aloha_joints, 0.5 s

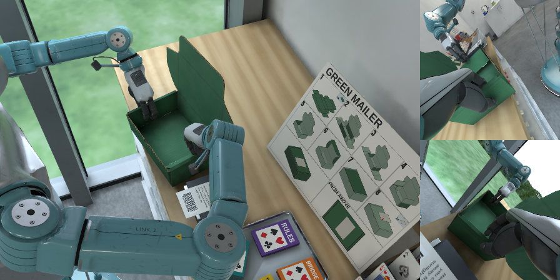R joints 77 41 -84 93 97 -49 -43, 496 -101 909, 8 4 -100, 10 99 5, 16, tips 15 31 124, 21 64 125, 4 60 124. L joints 48 31 -42 83 83 -79 -63, 484 144 858, 0 -5 -100, 5 100 -5, 4, tips 15 -44 123, 21 -62 125, 4 -63 123. Torso joints 317. Base. Camera 70 -698 1908, 38 49 -79, 79 -62 -1
[0.835, 0.547, -0.736, 1.441, 1.450, -1.379, -1.108, 0.04, 0.015, -0.044, 0.123, 0.021, -0.062, 0.125, 0.004, -0.063, 0.123, 1.348, 0.712, -1.468, 1.629, 1.696, -0.861, -0.745, 0.17, 0.015, 0.031, 0.124, 0.021, 0.064, 0.125, 0.004, 0.060, 0.124, 0.317, 0.000, 0.000, 0.000]

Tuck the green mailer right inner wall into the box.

[0.835, 0.545, -0.737, 1.436, 1.449, -1.378, -1.110, 0.00, 0.019, -0.068, 0.110, 0.020, -0.045, 0.118, 0.005, -0.054, 0.120, 1.226, 0.706, -1.435, 1.551, 1.800, -0.720, -0.958, 0.32, 0.015, 0.026, 0.124, 0.021, 0.067, 0.125, 0.004, 0.073, 0.126, 0.318, 0.000, 0.000, 0.000]
